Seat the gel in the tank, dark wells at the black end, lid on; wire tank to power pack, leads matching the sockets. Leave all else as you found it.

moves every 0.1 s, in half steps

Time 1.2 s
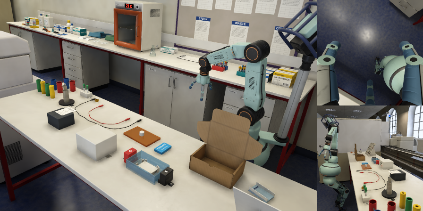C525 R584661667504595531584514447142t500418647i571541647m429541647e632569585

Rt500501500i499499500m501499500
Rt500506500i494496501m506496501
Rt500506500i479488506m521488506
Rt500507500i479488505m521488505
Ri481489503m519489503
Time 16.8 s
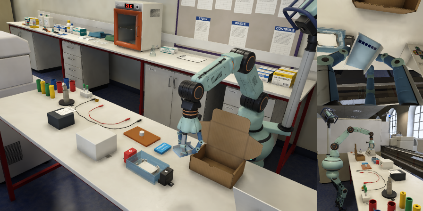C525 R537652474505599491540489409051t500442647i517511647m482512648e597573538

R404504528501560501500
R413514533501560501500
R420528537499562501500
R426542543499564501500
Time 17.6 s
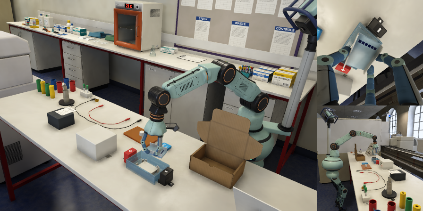C525 R503668492495600492449490414051t500442647i517511647m482512648e578587542

R454552528500530500500
R465542516499516501500
R475530506
R487516502
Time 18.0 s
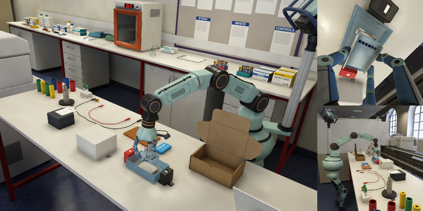C525 R494678496493599492437489423051t500442647i517511647m482512648e573595542

hold
hold
hold
hold
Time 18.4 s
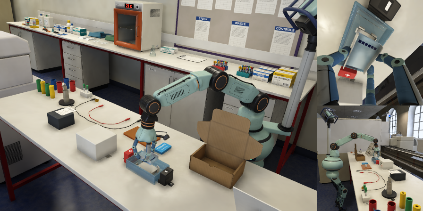C525 R494679496493599492437489423051t500442647i517511647m482512648e572596542

R503518503503500500500
R504536504503502500500
R504542504
R503534503
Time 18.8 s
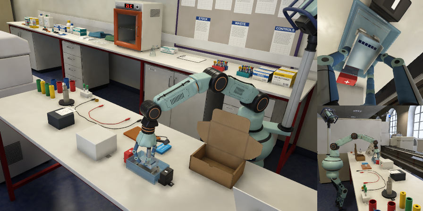C525 R495686497493600493437490423051t500442647i517511647m482512648e572597542

R503528503501500501500
R501524501
R500520500
R500518500
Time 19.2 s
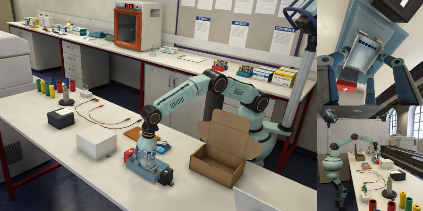C525 R495691497493600494437490423051t500442647i517511647m482512648e571599541

R500510500
R500504500
hold
hold
Rt500493500i504502500m496502500
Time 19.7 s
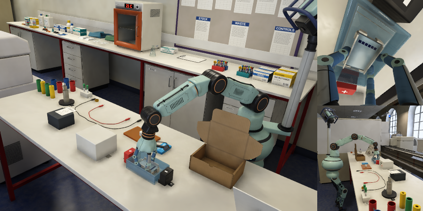C525 R495692497493600494437490423051t500442647i517511647m482512648e571599541

Rt500490498i503502499m497502499
Rt500490498
Rt500490498i504502500m496502500
Ri505504501m495503501
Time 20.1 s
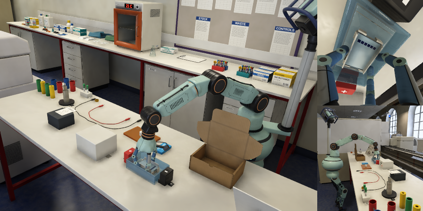C525 R495692497492600494437490423058t500437647i520512646m478513647e571599541

Ri506505502m494504502
Rt500491498i506507502m495505502
Rt500490498i504508502m497505502
Ri503508502m499505501
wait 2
R501486501
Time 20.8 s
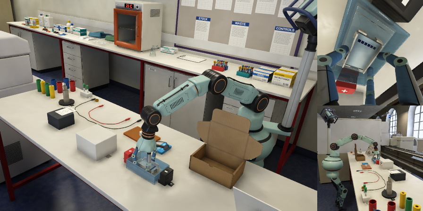C525 R495691497493600493437490423064t500436647i523514648m475515648e571599541

R501466501
R501444501t500499500i498498499m503498499
R502432507t500500501i496494498m503496499
R501436528499496507500i498495499m502496499
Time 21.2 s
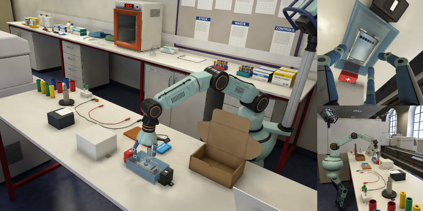C525 R495681497492599493437490423066t500433646i523515648m477516648e573595542

R500454552496492513500t500503501i500499499m500499499
R498474578499490513500t500503500i502501500m499500499
R495492595503488514500t500503499
R495500601505484513500i502501500
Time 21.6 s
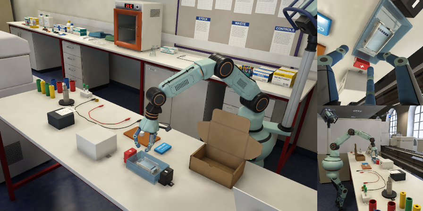C525 R494674513483598492444483419063t500436647i523514647m477515647e579580551

R495498603506484511500t500501500m499500500
R494498605507486510500
R494500605507486510500
R495500603506486511500
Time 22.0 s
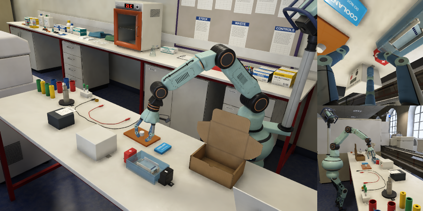C525 R493674536476597493456483412063t500437647i524515647m476515647e582572561

R495500603506486511500
R497500605506486511500
R497498605506484511500
R495498603506484508500
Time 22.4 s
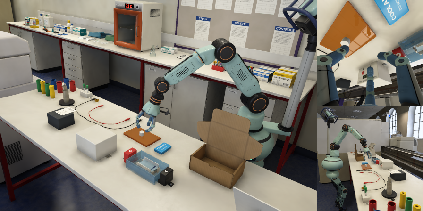C525 R492674559468595493468482407063t500437647i524515647m476515647e584567571

R494500599506486508500
R491510582503488503500
R487522560501490499500
R484528532
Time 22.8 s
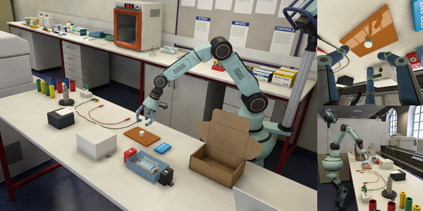C525 R490676577467594491478483404063t500437647i524515647m476515647e582567579

R486530509500498500500
R493518499
hold
R500500500
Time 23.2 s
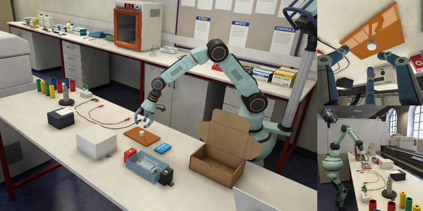C525 R488680578467594491479483404063t500437647i524515647m476514647e579570580

hold
R499502499t500511500i505502500m495502500
R500514497t500517500
R501528496
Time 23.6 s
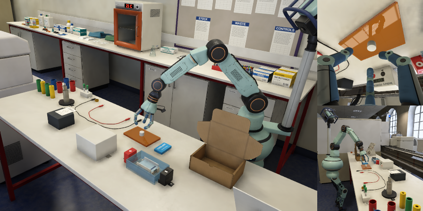C525 R488682578467594491479483404060t500450647i528516647m472516647e579570580

R500538494t500511500
R500542494499500499500t500512500
R500540497t500505499i499500499m500500499
R501536499t500503499i495497498m505497498
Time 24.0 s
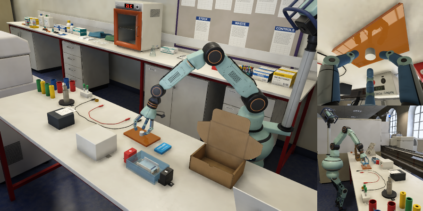C525 R488691577468594490479483404054t500461647i528516647m471516646e575574579

R500530500t500505500i500501500m499500500
R500524500t500505499i497498499m503498499
R500514500t500508499i493496498m508496498
Rt500502501i502501501m498502501
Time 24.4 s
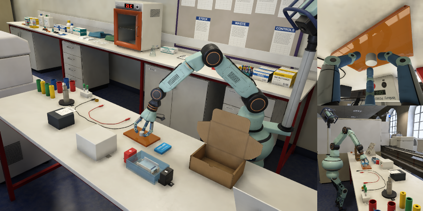C525 R488694577467594491479483404044t500466645i525514645m475514645e573577579

hold
Rt500498502
Rt500503501i497498500m504498500
Rt500504501m505497500
